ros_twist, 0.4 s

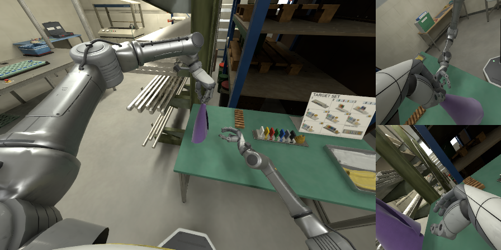R 669 -102 171, 38 89 -24, 92 -38 3, 27, tips 15 29 134, 26 72 135, 7 72 135, -11 43 71. L 682 31 374, 0 0 -100, 39 92 0, 0, tips 17 -41 134, 24 -49 134, 8 -51 135, -11 -47 60. Base. Head 10 44. Camera 138 13 728, 70 13 -70, 18 -98 0

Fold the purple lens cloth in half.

right_twist: {linear: {x: 0.029, y: 0.026, z: 0.003}, angular: {x: 0.13, y: -0.05, z: -0.30}}
right_gripper: {position: 0.027}
right_thumb: {thumb_x: 0.000, thumb_y: 0.000, thumb_z: 0.000}
right_index: {index_x: 0.000, index_y: 0.000, index_z: 0.000}
right_middle: {middle_x: 0.000, middle_y: 0.000, middle_z: 0.000}
right_ring: {ring_x: 0.000, ring_y: 0.000, ring_z: 0.000}
left_twist: {linear: {x: 0.033, y: -0.006, z: -0.002}, angular: {x: 0.00, y: 0.01, z: 0.24}}
left_gripper: {position: 0.000}
left_thumb: {thumb_x: 0.000, thumb_y: 0.000, thumb_z: 0.000}
left_index: {index_x: 0.000, index_y: 0.000, index_z: 0.000}
left_middle: {middle_x: 0.000, middle_y: 0.000, middle_z: 0.000}
left_ring: {ring_x: 0.000, ring_y: 0.000, ring_z: 0.000}
cmd_vel: {linear: {x: 0.000, y: 0.000}, angular: {z: 0.000}}
head: {pan: 0.00, tilt: 0.00}
